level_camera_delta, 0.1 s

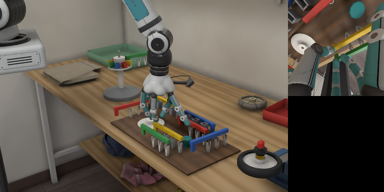R 22 507 1117, -6 100 5, -82 -2 -57, 20, tips 0 -18 147, 108 -35 134, 11 14 147, -11 15 146, -112 -36 129. Base. Camera 1387, -2 36 93, 100 5 0

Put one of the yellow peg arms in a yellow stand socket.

R500503500500500500499t500500499i503499497m500500500r500500500l500500501 B500500500
